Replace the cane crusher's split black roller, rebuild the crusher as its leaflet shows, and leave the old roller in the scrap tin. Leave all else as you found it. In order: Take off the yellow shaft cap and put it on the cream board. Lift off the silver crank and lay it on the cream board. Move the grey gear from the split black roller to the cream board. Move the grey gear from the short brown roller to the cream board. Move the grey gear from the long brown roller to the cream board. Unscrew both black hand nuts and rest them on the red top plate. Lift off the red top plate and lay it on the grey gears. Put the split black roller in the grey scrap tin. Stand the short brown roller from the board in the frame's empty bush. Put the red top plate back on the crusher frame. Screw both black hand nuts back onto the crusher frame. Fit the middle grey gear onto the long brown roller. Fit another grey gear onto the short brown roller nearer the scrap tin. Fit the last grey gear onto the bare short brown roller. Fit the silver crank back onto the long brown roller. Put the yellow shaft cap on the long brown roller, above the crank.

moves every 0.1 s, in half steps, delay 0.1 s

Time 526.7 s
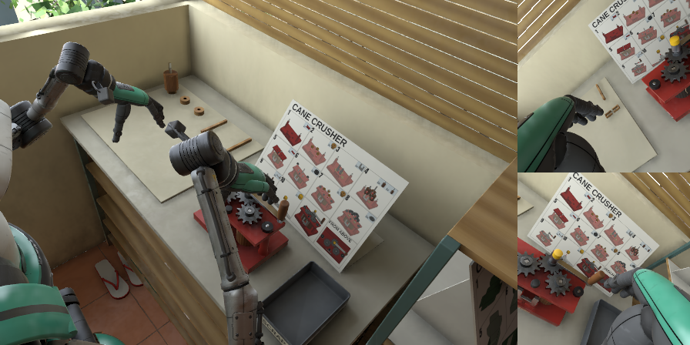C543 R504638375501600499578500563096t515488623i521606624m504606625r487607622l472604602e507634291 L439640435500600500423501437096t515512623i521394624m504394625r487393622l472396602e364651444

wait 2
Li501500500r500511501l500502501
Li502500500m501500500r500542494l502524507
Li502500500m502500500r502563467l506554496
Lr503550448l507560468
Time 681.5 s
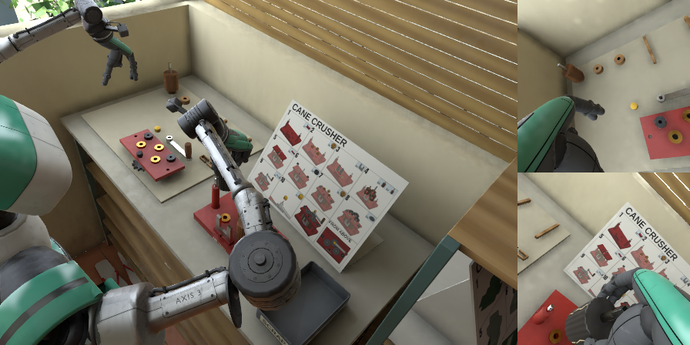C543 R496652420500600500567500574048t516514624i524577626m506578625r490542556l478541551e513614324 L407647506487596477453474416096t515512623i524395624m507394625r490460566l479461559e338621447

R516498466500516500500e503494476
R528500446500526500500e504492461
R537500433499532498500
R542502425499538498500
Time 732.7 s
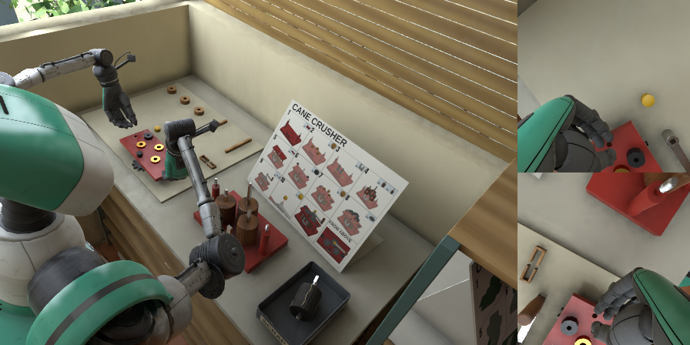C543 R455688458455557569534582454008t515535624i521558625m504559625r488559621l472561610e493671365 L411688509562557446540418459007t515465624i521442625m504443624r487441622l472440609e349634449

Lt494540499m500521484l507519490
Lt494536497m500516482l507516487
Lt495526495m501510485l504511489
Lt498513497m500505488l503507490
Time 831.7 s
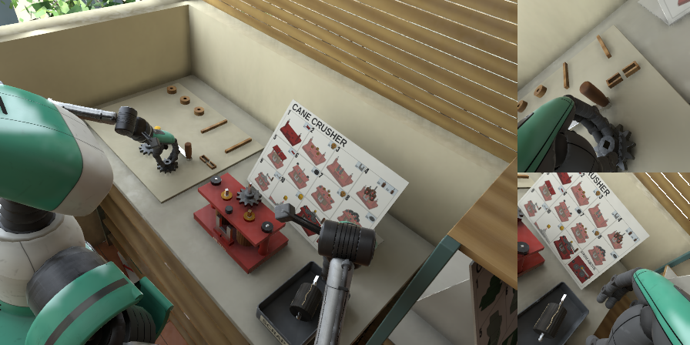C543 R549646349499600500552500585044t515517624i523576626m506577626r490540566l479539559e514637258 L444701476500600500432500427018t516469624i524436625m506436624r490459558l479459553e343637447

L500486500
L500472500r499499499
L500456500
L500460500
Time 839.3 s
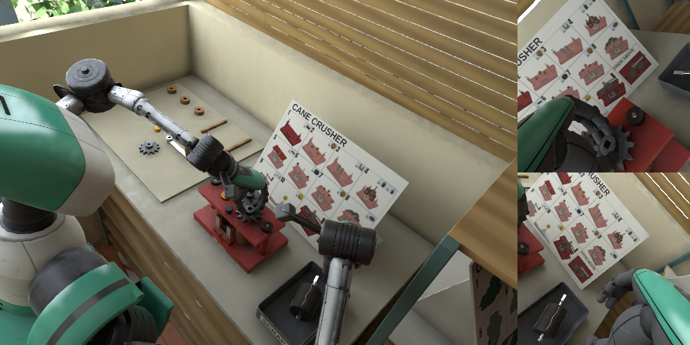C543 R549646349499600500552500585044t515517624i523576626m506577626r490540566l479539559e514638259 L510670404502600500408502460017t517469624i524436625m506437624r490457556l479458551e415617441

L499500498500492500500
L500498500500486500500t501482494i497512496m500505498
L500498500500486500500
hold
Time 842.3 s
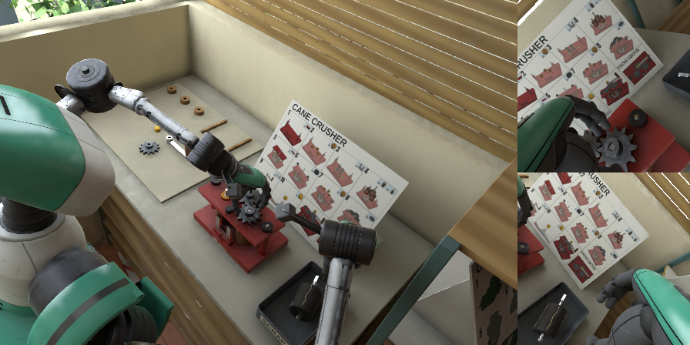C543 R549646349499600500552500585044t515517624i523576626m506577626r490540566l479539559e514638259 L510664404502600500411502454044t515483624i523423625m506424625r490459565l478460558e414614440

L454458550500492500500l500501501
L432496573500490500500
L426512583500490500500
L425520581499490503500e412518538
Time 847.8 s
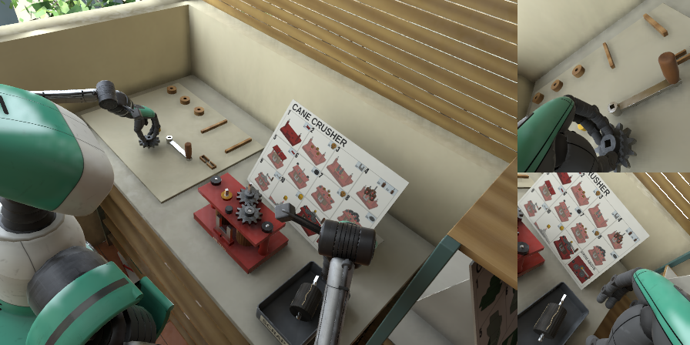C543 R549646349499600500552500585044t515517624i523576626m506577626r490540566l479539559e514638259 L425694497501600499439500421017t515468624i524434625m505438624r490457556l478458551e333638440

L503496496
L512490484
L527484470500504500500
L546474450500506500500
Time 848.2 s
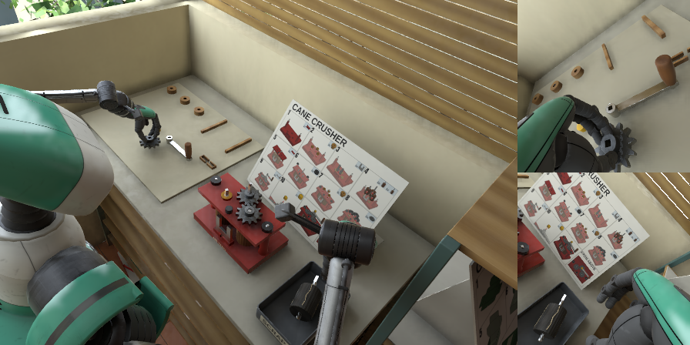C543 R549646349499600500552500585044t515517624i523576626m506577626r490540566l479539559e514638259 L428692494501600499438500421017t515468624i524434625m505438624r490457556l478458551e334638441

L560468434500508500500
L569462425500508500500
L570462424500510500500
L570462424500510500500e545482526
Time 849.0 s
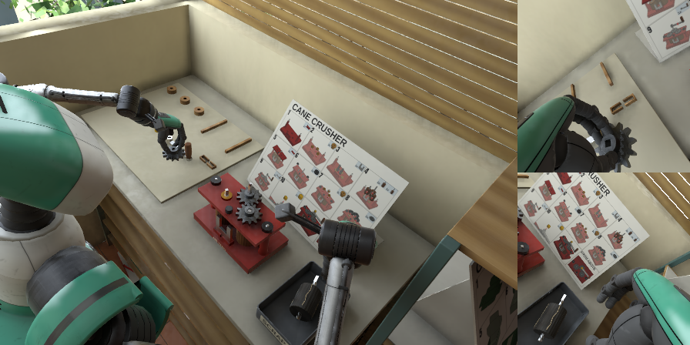C543 R549646349499600500552500585044t515517624i523576626m506577626r490540566l479539559e514637258 L453679466501600499430501429017t515468624i524434625m505438624r490457556l478458551e347634449

L570462424499510498500t500482494i499511497e572474520
L569462425499508498500e575474517
L569460422499510498500e584476512
L569462422502510499500e588474507
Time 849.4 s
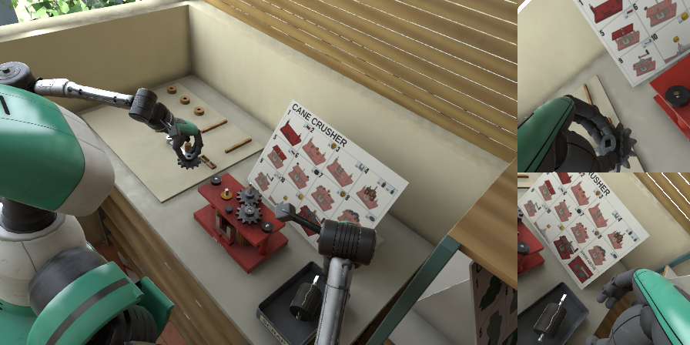C543 R549646349499600500552500585044t515517624i523576626m506577626r490540566l479539559e514638259 L469671449502600499425501434017t515468624i524435625m506438624r490457556l478458551e366628454

L569466422502510499500e590474502
L572472423501510497500e591476497
L572476423499510498500e590474490
L570480424499508498500
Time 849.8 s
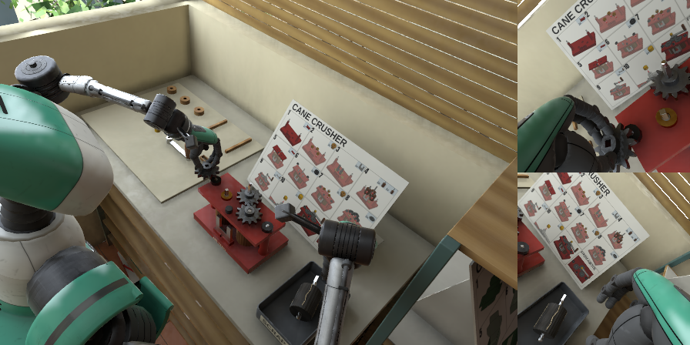C543 R549646349499600500552500585044t515517624i523576626m506577626r490540566l479539559e514637258 L482666435502600500421502439016t514468624i525435625m506438624r490457556l478458551e379624454

L564482429501508497500
L548494445
L529502466499504498500
L512506484
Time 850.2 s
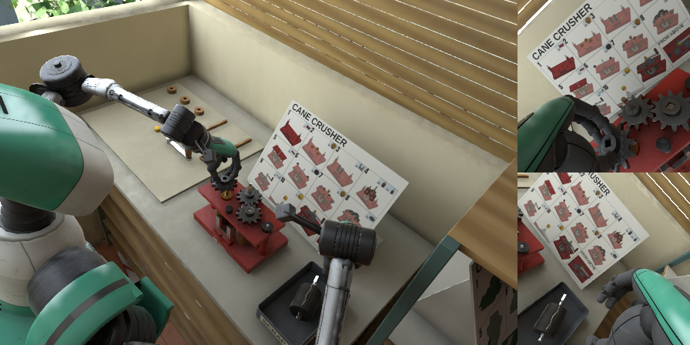C543 R549646349499600500552500585044t515517624i523576626m506577626r490540566l479539559e514637258 L494664422503600500418502443016t514468624i525435625m506438624r490457556l478458551e396621451

hold
hold
hold
hold
L500502500503496501500
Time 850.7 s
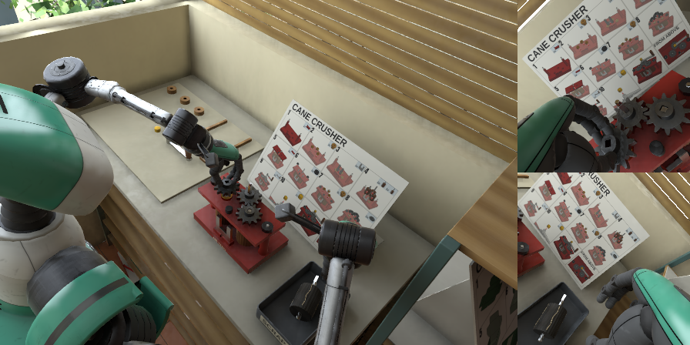C543 R549646349499600500552500585044t515517624i523576626m506577626r490540566l479539559e514637258 L494665421503600499418502443016t514468624i525435625m506438624r490457556l478458551e398621450

L500508500504492500500
L499512498
L499514498
L499510498501500502500
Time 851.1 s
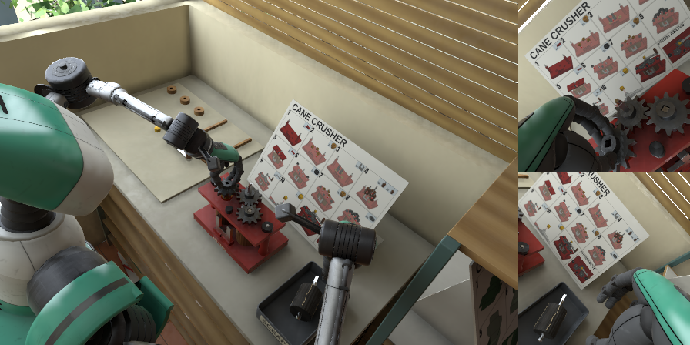C543 R549646349499600500552500585044t515517624i523576626m506577626r490540566l479539559e514637258 L495667421503600501420503440016t514468624i525435625m506438624r490457556l478458551e399622450

hold
Lt502482494i497510497
hold
hold
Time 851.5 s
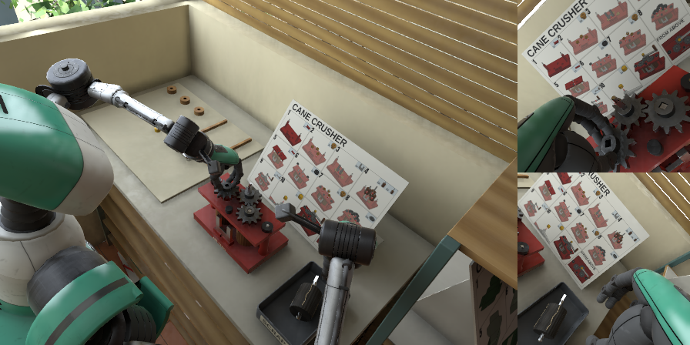C543 R549646349499600500552500585044t515517624i523576626m506577626r490540566l479539559e514637258 L494668421502600501420503440016t514468624i524435625m506438624r490457556l478458551e399622450

L500500500500502500500
L500506500500504500500
L498510501500504500500e495502503
L497512499e496502502
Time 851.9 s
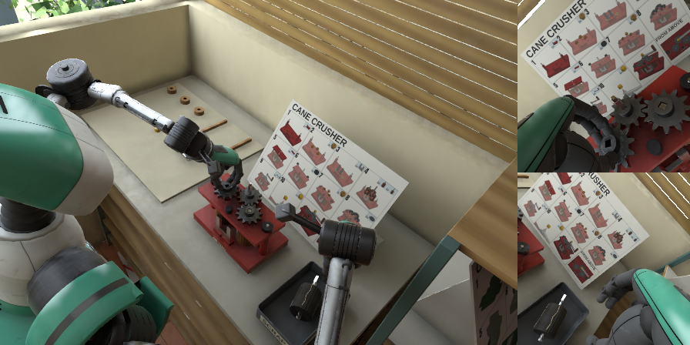C543 R549646349499600500552500585044t515517624i523576626m506577626r490540566l479539559e514637258 L495668421502600501419503441017t515468624i523434625m505438624r490457556l478458551e399622450

Le498500501
hold
hold
L500498500
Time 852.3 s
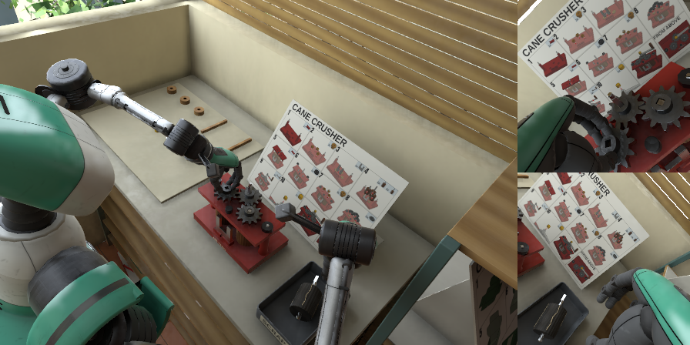C543 R549646349499600500552500585044t515517624i523576626m506577626r490540566l479539559e514638259 L494670421502600501418503442017t515468624i523434625m505438624r490457556l478458551e399623450

hold
L500502500
L499506498
L499508498
hold
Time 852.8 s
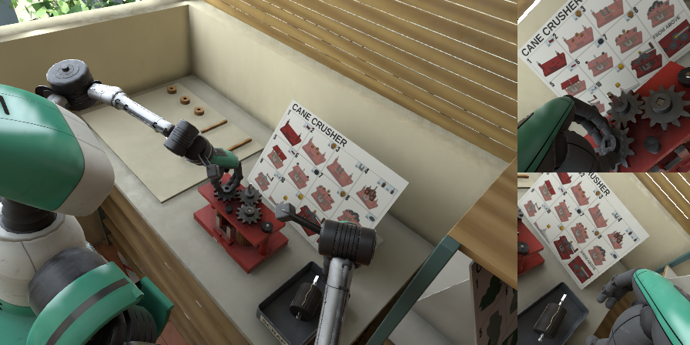C543 R549646349499600500552500585044t515517624i523576626m506577626r490540566l479539559e514638259 L495671421502600501418503442017t515468624i523434625m505438624r490457556l478458551e399623450

hold
L498502501t501486495i499508498m500507497
Lt500495499i500503499m500503499
Lt500501500i500499500m500499500
Lt500501500i500499500
Lt500502500i499498500m500498500
Lt500503500i500498500m500498500
Lt500508500i500494500m500493500r500501501l500501501
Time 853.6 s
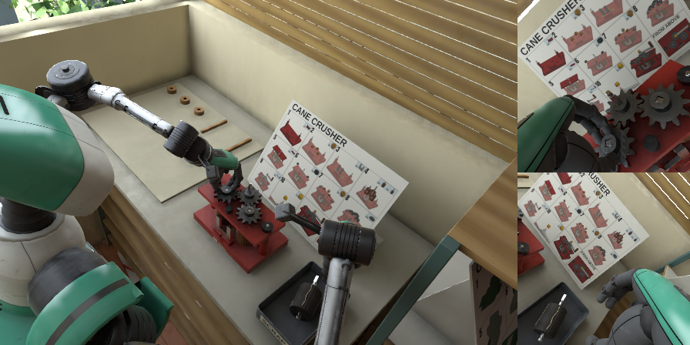C543 R549646349499600500552500585044t515517624i523576626m506577626r490540566l479539559e514638259 L494672421502600501418503442021t515470624i523432625m505436624r490457556l478458551e399623450

Lt500512500i500493500m500491500r500502504l500500503
Lt500513501i500495500m501492501l501501503
Lt500511501r500501507l501503504
L500496500l501502504
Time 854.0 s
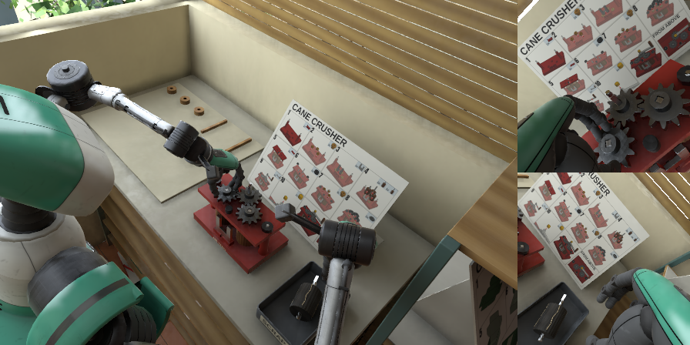C543 R549646349499600500552500585044t515517624i523576626m506577626r490540566l479539559e514638259 L494672421502600501418503442040t515481624i523426625m506427625r490459560l478460554e399623450

L500478500t500503500m500499500r500500504l501501504
L498458505t500497500r500500502
L484460529t500495500i500501500
L466478559500498500500r500500501l500500501e446498513
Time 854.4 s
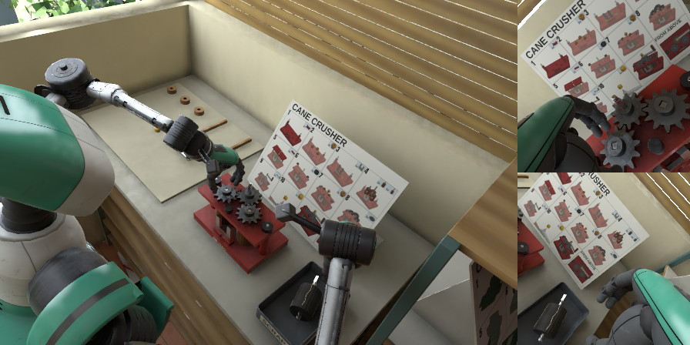C543 R549646349499600500552500585044t515517624i523576626m506577626r490540566l479539559e514638259 L493666423502600501418503442042t515483625i523425625m506426625r490460565l479461559e397622451

L450500585498496501500e425508517
L445514597498494501500e420516516
L445524600498494501500e416524513
L446524599500494500500e422524508
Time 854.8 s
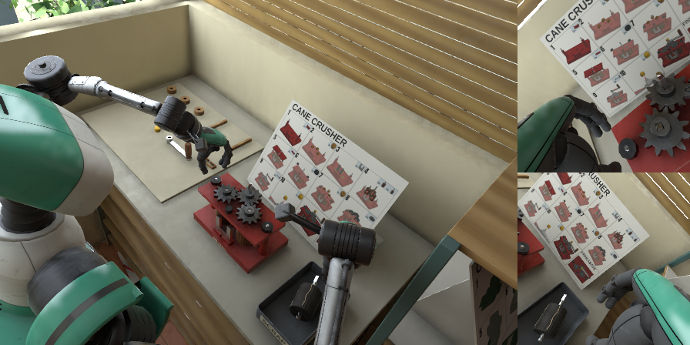C543 R549646349499600500552500585044t515517624i523576626m506577626r490540566l479539559e514638259 L483668441502600501420502439040t515481625i523426625m506426625r490460566l479461559e381625454

L445522600500494500500e422524503
L445524600e429524499
L445520600498496501500e436520495
L445524600498494501500e444518493
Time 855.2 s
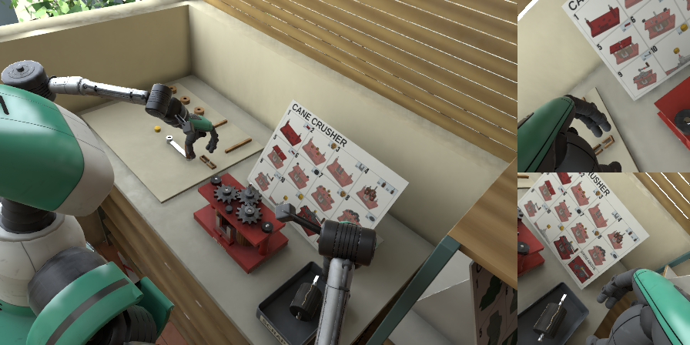C543 R549646349499600500552500585044t515517624i523576626m506577626r490540566l479539559e514638259 L472673462501600500422501437040t515481625i523426625m506426625r490460566l479461559e366629454

L445522600500494500500e448514492
L445522600501494502500
L444522598501494502500
L446528595
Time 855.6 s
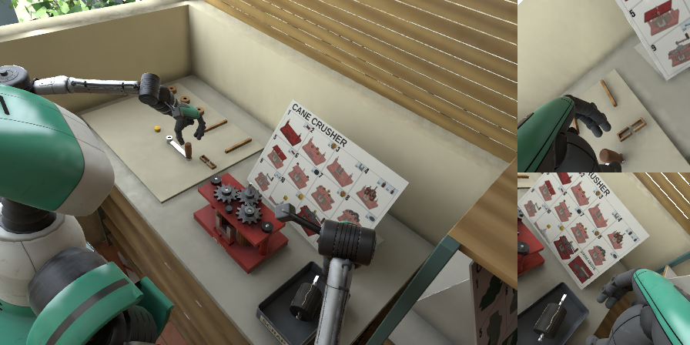C543 R549646349499600500552500585044t515517624i523576626m506577626r490540566l479539559e514638259 L462677479501600500425500434040t515481625i523426625m506426625r490460566l479461559e359631453

L459552572500496500500
L474576545
L488578520
L496560505e500510500
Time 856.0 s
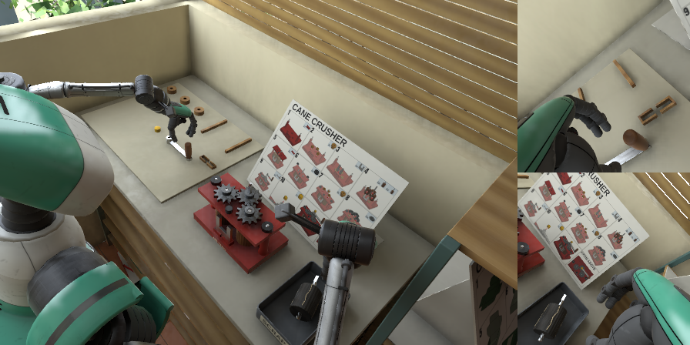C543 R549646349499600500552500585044t515517624i523576626m506577626r490540566l479539559e514638259 L455690493500600499426500433040t515481625i523426625m506426625r490460566l479461559e355637452

L500532500
hold
hold
hold
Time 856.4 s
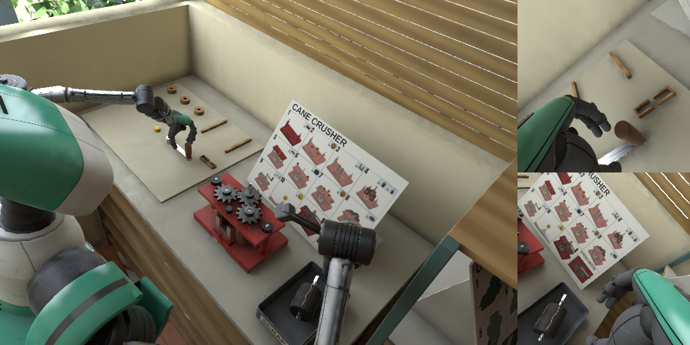C543 R549646349499600500552500585044t515517624i523576626m506577626r490540566l479539559e514638259 L455694493500600500426500433040t515481625i523426625m506426625r490460566l479461559e355637452

hold
L497518499t500495500i500504500m500505500
L497538499
L496550500t500495500i500504500m500505500
L498544501500502500500t500495500i500504500m500505500
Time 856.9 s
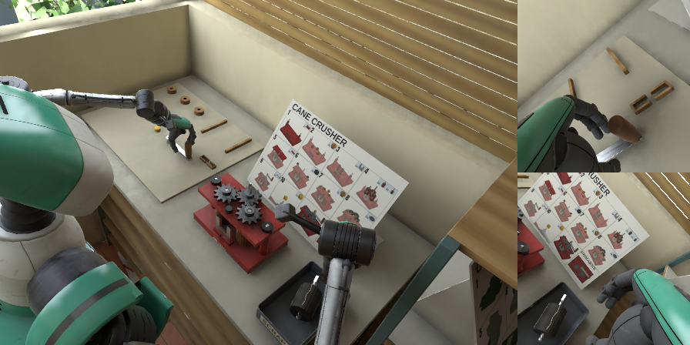C543 R549646349499600500552500585044t515517624i523576626m506577626r490540566l479539559e514638259 L454700493500600500426500433031t515477625i523430625m506431625r490460566l479461559e355639452

L498528501t500495500i500504500
Lt500497499i500501500m500501500
Lt501489497i500504499m500504498r500500498l500499499
Lt502481495i499508498m500508497r500500497l501500497
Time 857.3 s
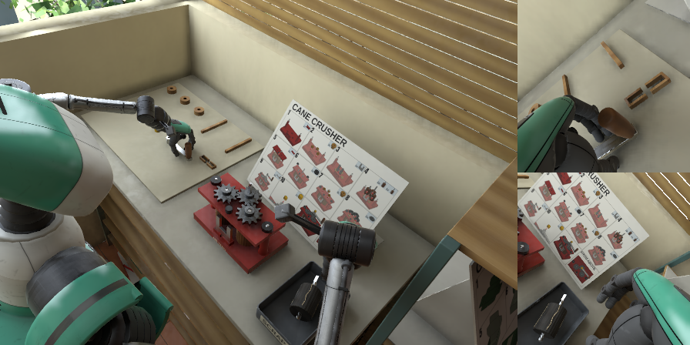C543 R549646349499600500552500585044t515517624i523576626m506577626r490540566l479539559e514638259 L454703493500600500426500433025t515473624i523433625m506434625r490460566l479461559e355640452

Lt502480494i499510498m500509497l501499497
Lt501488496i499507498m500506498r500500497
L497500499t501486495i499508498m499508497r500500497l501499498
Ll500500498
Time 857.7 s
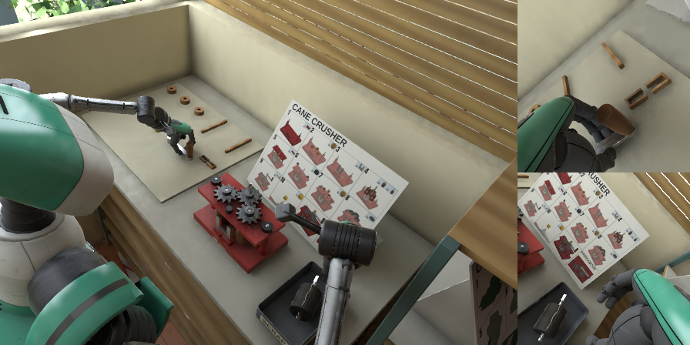C543 R549646349499600500552500585044t515517624i523576626m506577626r490540566l479539559e514638259 L454704493501600500426501433011t516464622i523437624m506438624r490460562l479460556e355640452

Lt501484494i499509497m499510496r500500497l500500498
Lt501483494m500510497l500500498
Li499509498r500499497l500499498
Ll500499498
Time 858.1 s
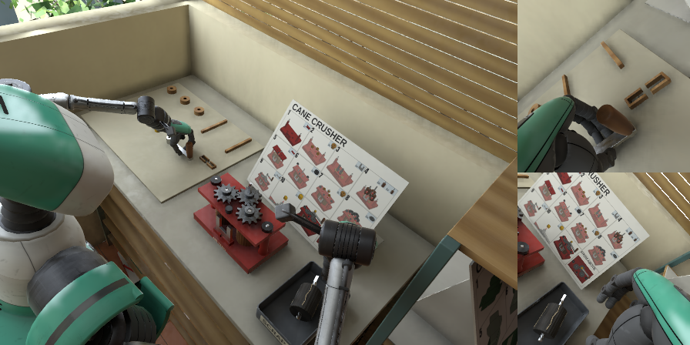C543 R549646349499600500552500585044t515517624i523576626m506577626r490540566l479539559e514638259 L454703493500600500426500433011t516464623i523438624m506438624r490459559l479460553e355640452

hold
L498496501r500499498l500499499
L498486501
L500472500
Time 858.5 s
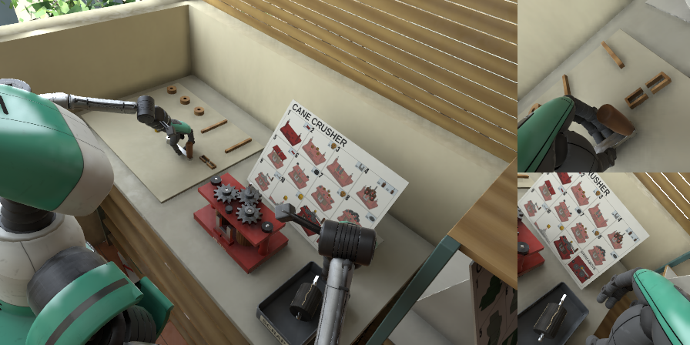C543 R549646349499600500552500585044t515517624i523576626m506577626r490540566l479539559e514638259 L454703493500600500426500433011t516464623i523438625m506439624r490458556l478459551e355640452

L502456499t501481493i499511497m499511496r499499499
L502458499
hold
hold
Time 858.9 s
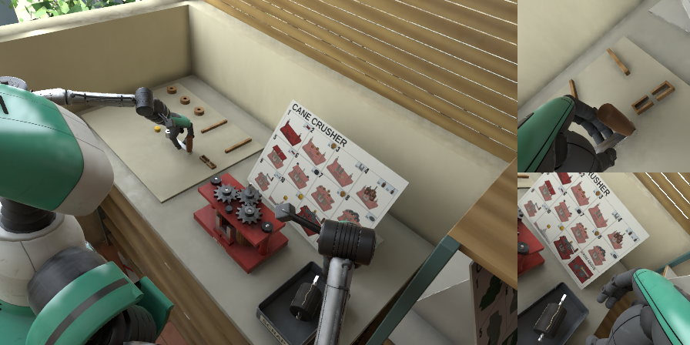C543 R549646349499600500552500585044t515517624i523576626m506577626r490540566l479539559e514638259 L454696493500600500426500433010t516464623i523438625m506439625r490457556l478458551e355638452

hold
hold
L512488484
L525478466
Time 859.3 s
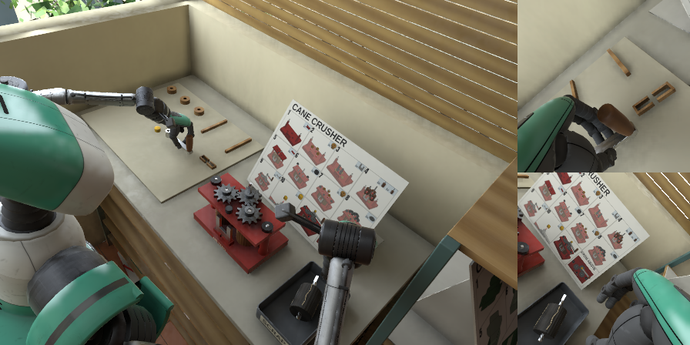C543 R549646349499600500552500585044t515517624i523576626m506577626r490540566l479539559e514638259 L454696493500600500426500433010t516464623i523438625m506439625r489457556l478458551e355638452

L541464446e522484507
L551458434500502500500e532480508
L560450425e541480510
L560450422e546480509
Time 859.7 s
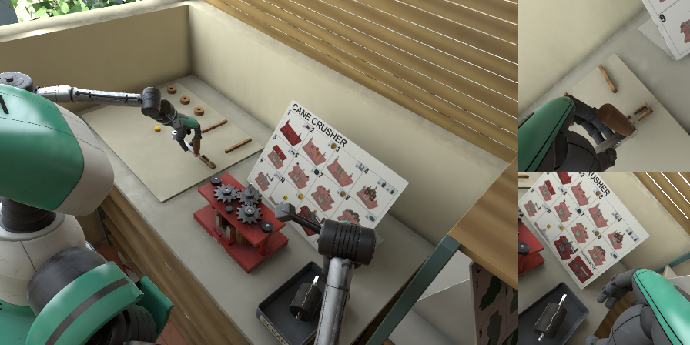C543 R549646349499600500552500585044t515517624i523576626m506577626r490540566l479539559e514638259 L463689482500600500425500434010t516464623i523438625m505439625r489457556l478458551e358636453

L561450420t500480492m500511494e548480509
L560450422e556478507
L562448421501502497500e561476504
L562450421e564476502
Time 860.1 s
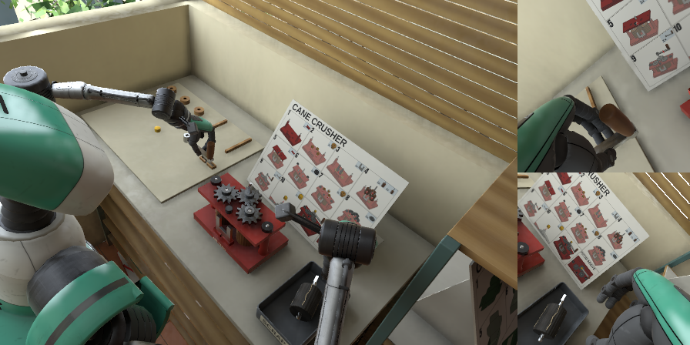C543 R549646349499600500552500585044t515517624i523576626m506577626r490540566l479539559e514637259 L475679466501600500425500434010t516464623i523438625m506439624r489457556l478458551e369632454

L560450422e567472498
L560450422
L562448421
L561450420500502500500
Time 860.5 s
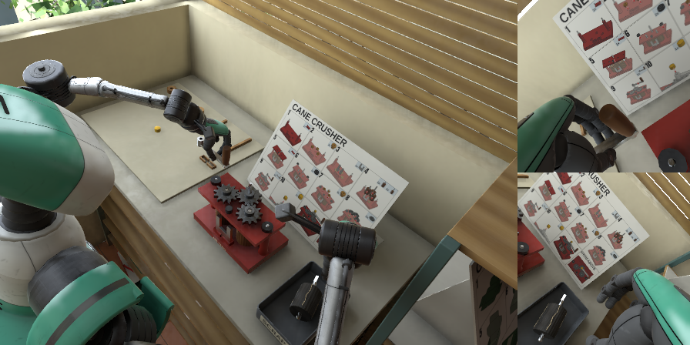C543 R549646349499600500552500585044t515517624i523576626m506577626r490540566l479539559e514638259 L488670450502600500425501434010t515464623i523439625m506439624r489457556l478458551e382627454

L560450422e577472479
L560452422e578466472
L564458420e580470466
L565466418501502497500e581476461
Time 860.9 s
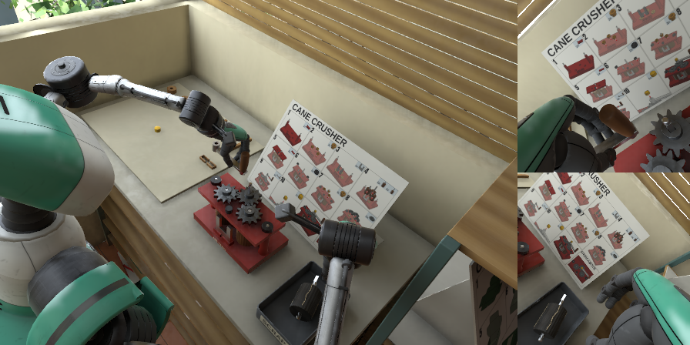C543 R549646349499600500552500585044t515517624i523576626m506577626r490540566l479539559e514638259 L500660434502600500424501435010t515464623i523439625m506439624r489457556l478458551e398621450

L566480415e581484457
L566490415e578486451
L566498415501500497500e578494447
L561498420e572492443
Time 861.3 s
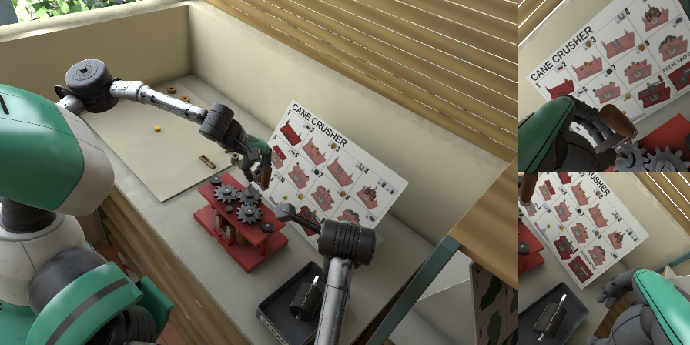C543 R549646349499600500552500585044t515517624i523576626m506577626r490540566l479539559e514638259 L514657417502600500423501436010t515464623i523439625m506439624r489457556l478458551e415617441

L549500435501502497500
L535496454
L517498477
hold
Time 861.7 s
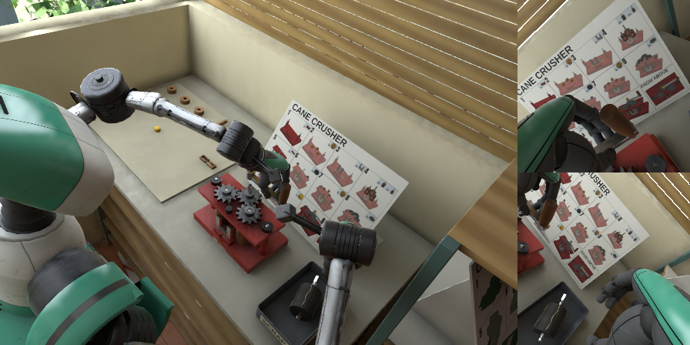C543 R549646349499600500552500585044t515517624i523576626m506577626r490540566l479539559e514637259 L523657405503600500423503436010t515464623i523439625m506439624r489457556l478458551e426616431

L500498500
hold
hold
L498508496496498497500
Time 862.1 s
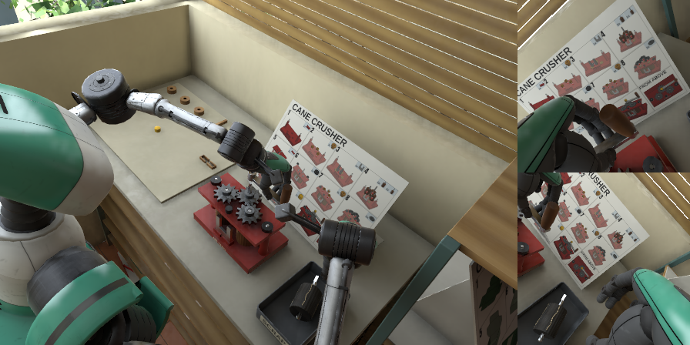C543 R549646349499600500552500585044t515517624i523576626m506577626r490540566l479539559e514637258 L523657405503600500423503436010t515464623i523439625m506439624r489457556l478458551e427616431

L497516495493496495500
L500514500495494496500
L503506505499494498500
hold
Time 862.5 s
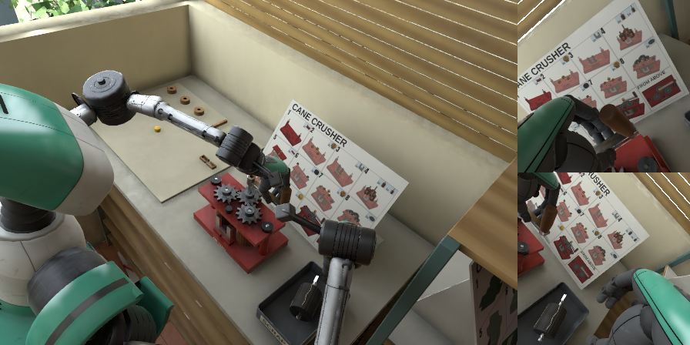C543 R549646349499600500552500585044t515517624i523576626m506577626r490540566l479539559e514637258 L524660404506600498425503434010t515464623i523439625m506439624r489457556l478458551e427618431

L498502501500498500500
L495502498500500500500
L494502497500502500500
L495502496500506500500
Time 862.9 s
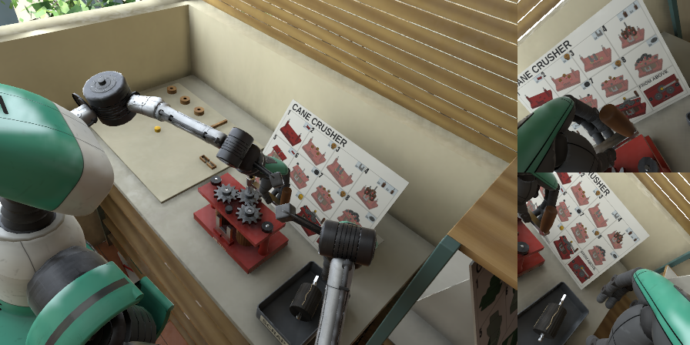C543 R549646349499600500552500585044t515517624i523576626m506577626r490540566l479539559e514637258 L523660404506600498426503433010t515464623i523439625m506439624r489457556l478458551e427618432

L497502495500508500500
L497502495500508500500
L498500496
L500500500500500500500
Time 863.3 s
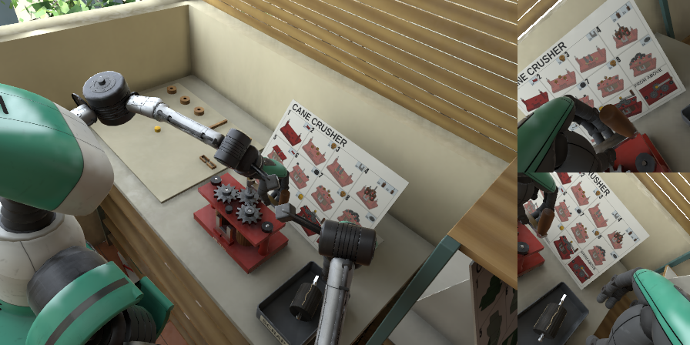C543 R549646349499600500552500585044t515517624i523576626m506577626r490540566l479539559e514637258 L523661403505600498422503437010t515464623i523439625m506439624r489457556l478458551e426619433

L502500504500496500500
L502500504500494500500
hold
Lt502480492
